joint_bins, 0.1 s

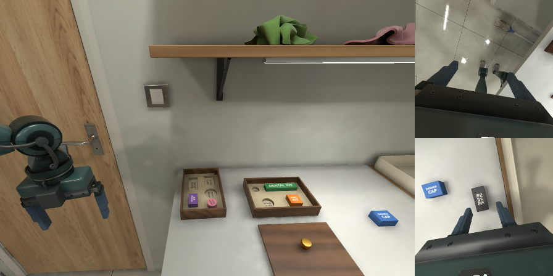R joints 120 105 -115 56 91 -74 -37, 251 -785 86, 30 -9 -95, -21 -98 2, 54. L joints 122 40 -125 103 -68 73 -128, 457 202 162, -1 0 -100, 0 -100 0, 110. Torso joints 402. Base. Camera 118 -22 509, 86 -21 -46, -24 -97 0

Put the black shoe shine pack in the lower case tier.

128 126 119 128 133 135 128 126 128 128 128 128 128 128 128 255 128 128 128 128
